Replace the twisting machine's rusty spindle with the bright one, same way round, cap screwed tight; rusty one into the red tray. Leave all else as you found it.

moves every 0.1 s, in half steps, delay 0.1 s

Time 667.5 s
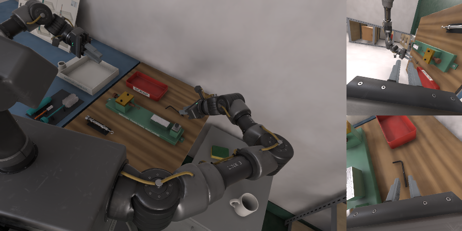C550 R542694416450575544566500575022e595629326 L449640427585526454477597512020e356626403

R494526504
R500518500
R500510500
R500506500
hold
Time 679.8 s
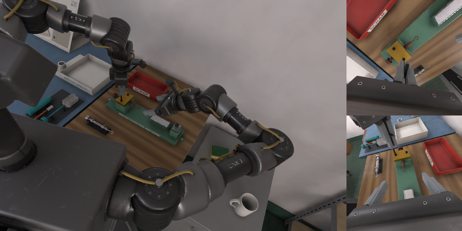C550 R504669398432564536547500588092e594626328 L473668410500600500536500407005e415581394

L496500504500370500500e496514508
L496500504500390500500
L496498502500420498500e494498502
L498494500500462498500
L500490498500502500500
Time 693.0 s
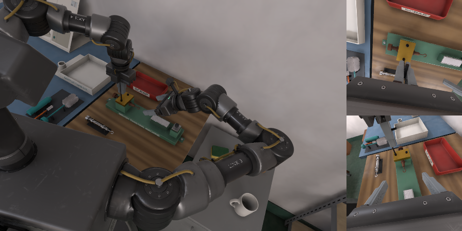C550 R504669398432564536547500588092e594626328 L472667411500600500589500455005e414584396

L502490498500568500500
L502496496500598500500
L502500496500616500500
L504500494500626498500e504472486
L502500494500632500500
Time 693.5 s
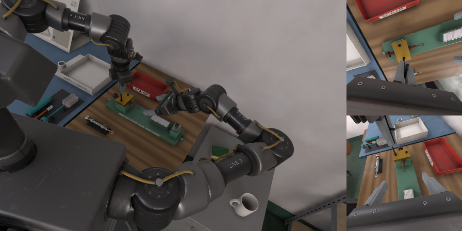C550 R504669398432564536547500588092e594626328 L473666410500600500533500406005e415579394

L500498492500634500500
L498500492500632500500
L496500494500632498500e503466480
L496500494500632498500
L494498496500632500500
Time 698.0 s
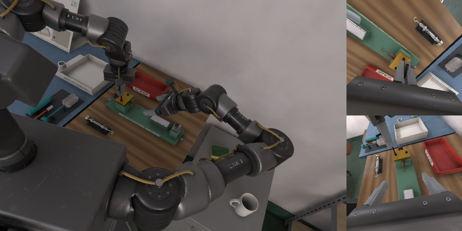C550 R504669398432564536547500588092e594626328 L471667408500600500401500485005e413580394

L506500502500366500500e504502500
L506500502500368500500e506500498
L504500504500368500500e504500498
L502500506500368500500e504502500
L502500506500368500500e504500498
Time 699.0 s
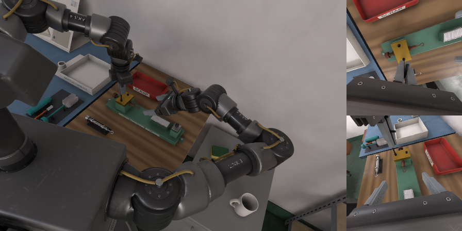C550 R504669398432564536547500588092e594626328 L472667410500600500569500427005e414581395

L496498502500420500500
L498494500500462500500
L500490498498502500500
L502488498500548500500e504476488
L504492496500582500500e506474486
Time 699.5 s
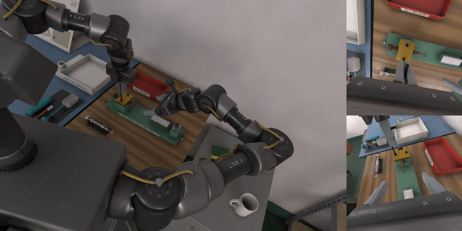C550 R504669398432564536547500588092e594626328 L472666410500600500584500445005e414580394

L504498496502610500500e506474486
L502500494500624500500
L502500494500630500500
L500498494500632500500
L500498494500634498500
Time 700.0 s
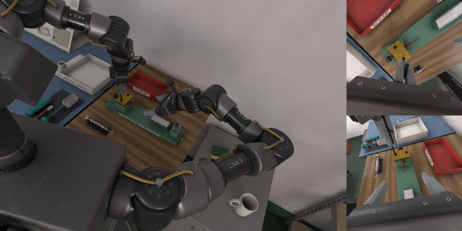C550 R504669398432564536547500588092e594626328 L473666409500600500502500400005e416575391

L498500492500634500500e505470480
L496500494500632500500e509468478
L494500494500630500500
L494498496500632498500
L494500496500634498500e502482488
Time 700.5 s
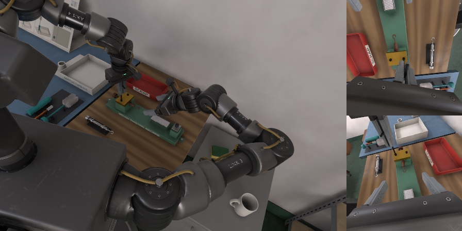C550 R504669398432564536547500588092e594626328 L472666408500600499413500451005e417568387

L494500500500634498500e498492494
L494500500500632500500e498494496
L492500502502630500500e496498500
L494498502502632500500e496498500
L494500504500632500500e496500500
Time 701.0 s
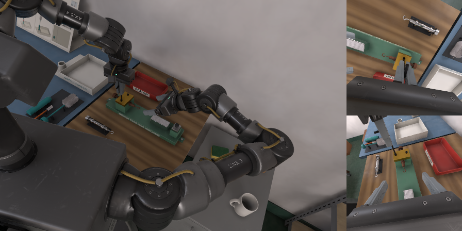C550 R504669398432564536547500588092e594626328 L471666408500600500416500554005e417567386

L496500506500634500500e498500500
L496500506500634500500e498500502
L498498506500632500500e498500502
L500498506500632500500e498502502
L500500506500630500500e500506504
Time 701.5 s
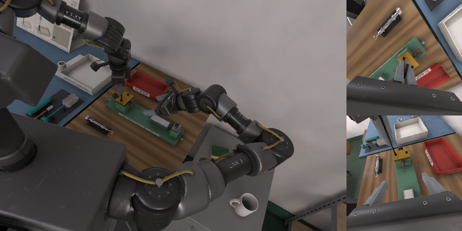C550 R504669398432564536547500588092e594626328 L470665409499600500508500600005e416567386

L502500506500632500500
L504500506500630500500e502502500
L504500504500612500500
L504500500500588500500
L500500502500550500500
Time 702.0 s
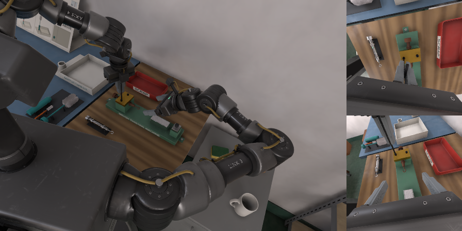C550 R504669398432564536547500588092e594626328 L471666410500600500586500552005e418567385

hold
L500498500500504500500
hold
hold
L500502500
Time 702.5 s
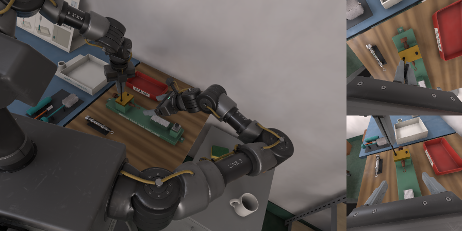C550 R504669398432564536547500588092e594626328 L471665410500600500590500543005e418566385

L498506500500498498500
L498508500500488498500
L498508500500472500500
L498506498500448500500
L498504496500426500500
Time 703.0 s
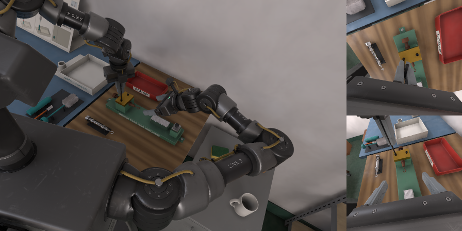C550 R504669398432564536547500588092e594626328 L470667410500600501582500558005e417568386

L498502496498400498500
L498500494498382498500
L498500494498370498500
L500500492500368500500
L502500492498366500500
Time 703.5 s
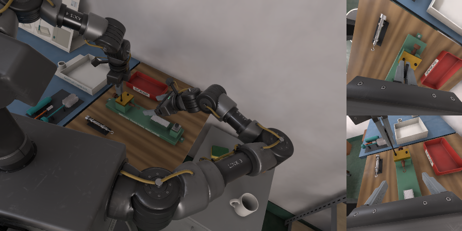C550 R504669398432564536547500588092e594626328 L470667409500600500502500600005e414573391

L502500492498366500500
L504500494498368498500
L504500494500368498500
L506500496500368500500e500512506
L506500496500368500500e504502500
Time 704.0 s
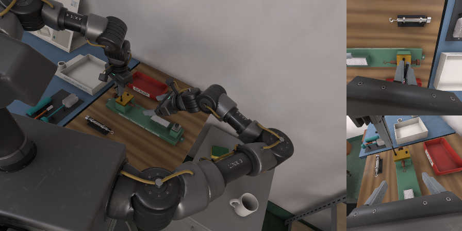C550 R504669398432564536547500588092e594626328 L470667408500600500412500548005e412580395

L508500498500368500500e506496496
L508500500500366500500e504500498
L506500502498366500500e502504500
L506500502498366500500e502502500
L506500504500366500500e502504500
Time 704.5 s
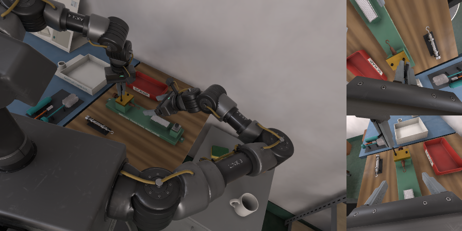C550 R504669398432564536547500588092e594626328 L472667408501600499416500446005e413580394

L504500504500366500500e504498498
L504500506500366500500e502504500
L502500506500366500500e502502500
L500500506500366500500e502502500
L500500506500372500500e500500500
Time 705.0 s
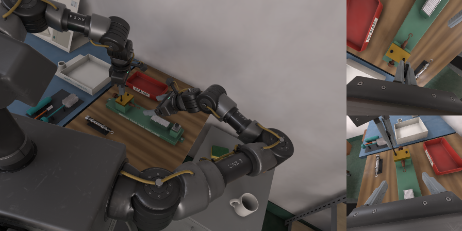C550 R504669398432564536547500588092e594626328 L473667409501600500509500400005e414580394

L498500504500390500500
L498500504500418500500
L498494502500460500500
L500488500498502500500
L502488500500540500500
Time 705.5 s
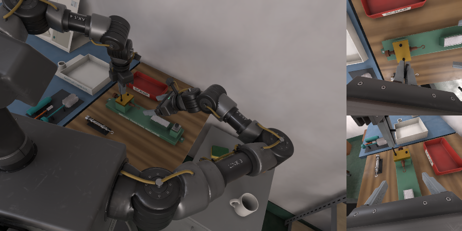C550 R504669398432564536547500588092e594626328 L472666410501600500559500419005e414581395

L504492500500566500500
L506498504500596500500
L506500506500616500500
L506500506500628498500
L504498504502632498500e511468480
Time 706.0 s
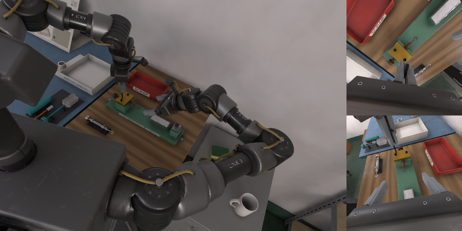C550 R504669398432564536547500588092e594626328 L474665411501600499486500401005e416577392

L502498504502634500500
L502498504502632500500
L502500506500632500500
L500500510500634500500
L498500512500634500500e508486488
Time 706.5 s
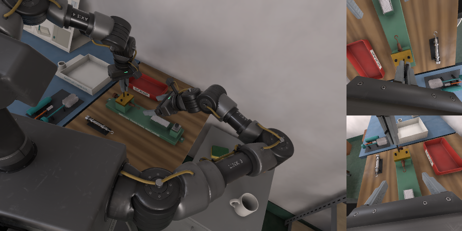C550 R504669398432564536547500588092e594626328 L474665412500600499406500466005e419571387

L498498512500634498500e504496496
L500498512500634498500e500504502
L500500514500634500500e502510504
L500500516502634500500e504510504
L502500516502634500500e506510504
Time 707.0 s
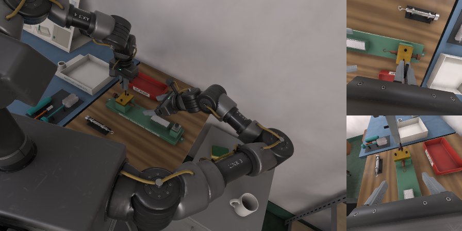C550 R504669398432564536547500588092e594626328 L474665416500600499426500568005e420572387

L504500516500634500500e506508500
L506500516500632500500e508512502
L505502518500634500500e510512500
L505502518500632498500e508514504
L506502514500634500500e508512502
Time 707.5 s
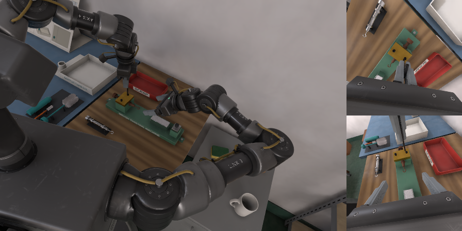C550 R504669398432564536547500588092e594626328 L475665420500600500525500597005e422574388

L504504508500630500500e506510502
L504506504502612500500e506502498
L502506502500582500500
L502502502500546500500
L502500500500520500500
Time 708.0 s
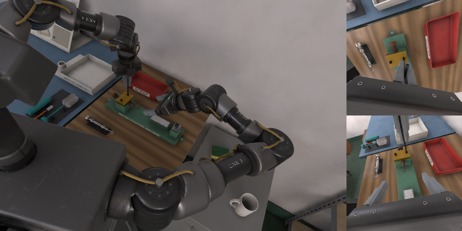C550 R504669398432564536547500588092e594626328 L476666421500600500587500549005e424575387

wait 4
L498498500
hold
hold
hold
L498502502
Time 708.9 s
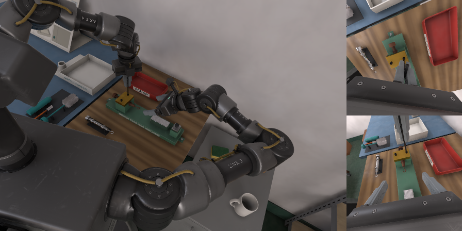C550 R504669398432564536547500588092e594626328 L476666421500600500588500548005e424575387

L498506502500498500500
L498510500500486500500
L498510498500470500500
L498506498500448500500
L496502498500428500500
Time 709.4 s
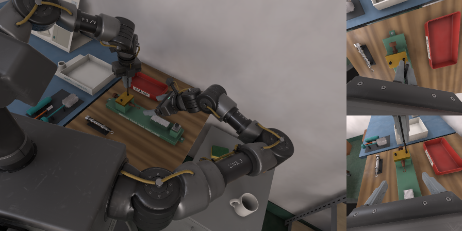C550 R504669398432564536547500588092e594626328 L476668421500600500578500562005e423577388

L496500496500402500500
L496500496500380500500
L498500494500370500500
L498500494500368500500
L500500494500368500500e494518510
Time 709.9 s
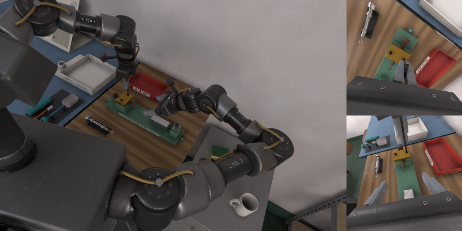C550 R504669398432564536547500588092e594626328 L475668420499600500497500600005e421582392

L502500494500366498500e494512508
L502500494500364500500e498504502
L504500496500366500500e502502500
L504500498500366500500e504498498
L506500498500366500500e504500498
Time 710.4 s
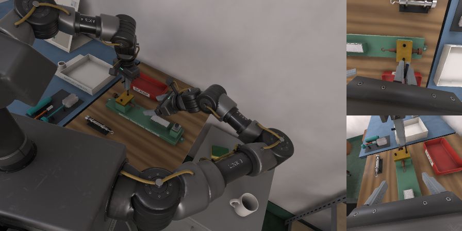C550 R504669398432564536547500588092e594626328 L476668418500600499410501544005e421584393

L506500500500366500500e504502498
L506500502500368500500e506502498
L506500502500368500500e506498496
L506500504500366502500e508500496
L504500504500366502500e506504498
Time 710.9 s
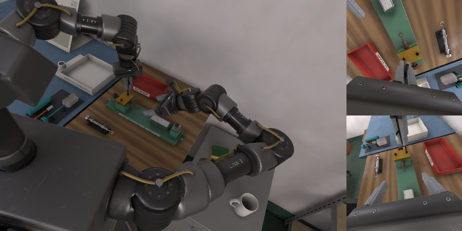C550 R504669398432564536547500588092e594626328 L478668418501600499419500441005e422584392

L502500506500366500500e506504500
L502500506500366500500e504500498
L500500508500366500500e504500498
L498500508500366502500e506504498
L498500506500368502500e504502498
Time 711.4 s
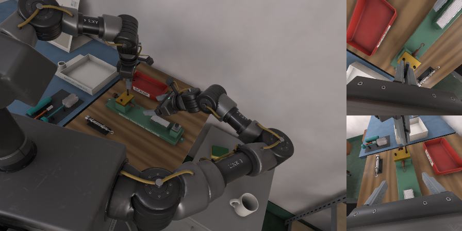C550 R504669398432564536547500588092e594626328 L478668420501600500515500401005e423584392

L496500506500368502500e502498498
L494500506500372500500
L494500504500388500500e496510506
L496500502500416500500
L498494502500462500500
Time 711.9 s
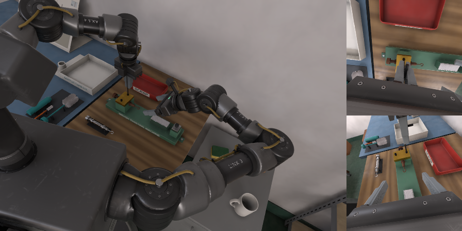C550 R504670398432564536547500588092e594626328 L477668421501600500589499455005e423586393

L500490500500504500500
L502488498500550500500
L502494496502582500500
L504498494500610500500
L502500494500622500500
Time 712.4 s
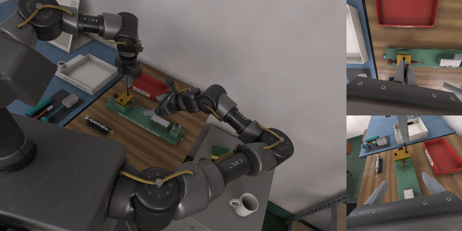C550 R504669398432564536547500588092e594626328 L478666421501600500564500423005e423583392

L502498494500630500500
L500500494500632500500
L500498494500632500500
L498500494500632500500
L498498494500632498500e498480492
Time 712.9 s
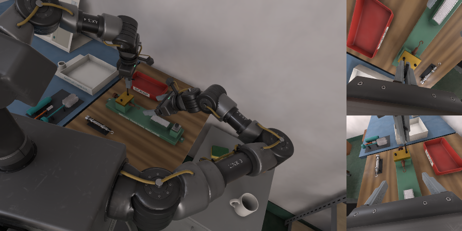C550 R504669398432564536547500588092e594626328 L478666419500600500463500407005e425577388

L496500494500632498500e494490498
L494498496500632498500e492494502
L494500496502632500500e494496500
L494500498502632500500e496496500
L494500498502632500500e496500502
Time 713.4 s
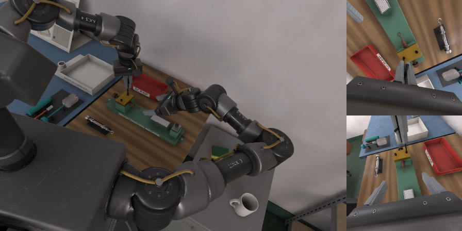C550 R504669398432564536547500588092e594626328 L477666418500600500401500488005e423575388

L494500502500630500500e494498502
L494500502500630500500e496500502
L494500504500632500500e496498500
L494500504500632500500e496500502
L496498506500632500500e498502502
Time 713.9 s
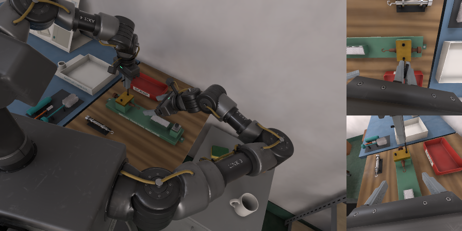C550 R504669398432564536547500588092e594626328 L476666419500600500442500582005e423575388

L496500506500632500500e498502502
L500500506500632500500e500504500
L500500506500632500500e502500498
L502498506500634500500e502502500
L502498506500628500500e502504500
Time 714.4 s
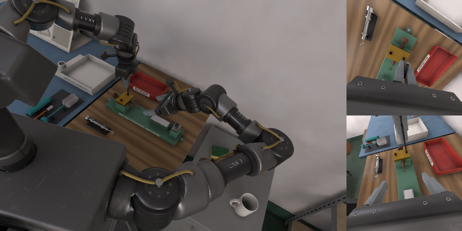C550 R504669398432564536547500588092e594626328 L475666420500600500544500590005e423576388

L504500504500610500500
L504502502500586500500
L502500502500550500500
L500498500500522500500
hold
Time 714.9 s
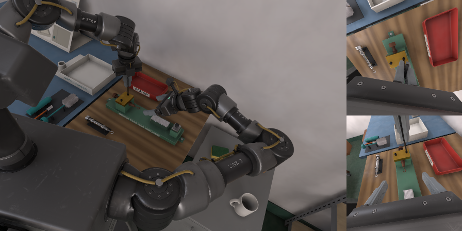C550 R504669398432564536547500588092e594626328 L476666421500600500588500548005e424575387

hold
hold
L500502500
L500506498500498498500
L500508498500486498500
L498508498500470500500
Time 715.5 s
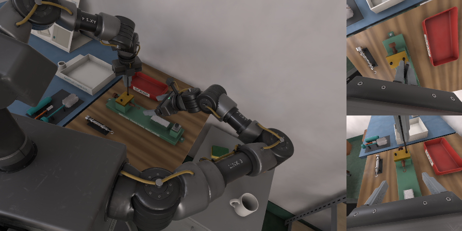C550 R504669398432564536547500588092e594626328 L476667421500600500587500549005e423575388

L498506500500448500500
L498504498500428500500
L498502496500402500500
L498502494500382500500
L498502494500370498500
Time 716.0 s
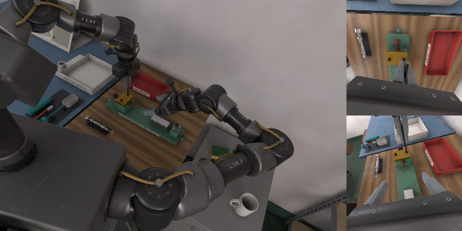C550 R504669398432564536547500588092e594626328 L475668420500600501549500587005e422579390

L500500494498366498500
L500500494498366498500e492522514
L502500494498366500500e498508504
L504500494500368500500e500500500
L504500494500368500500e502500500
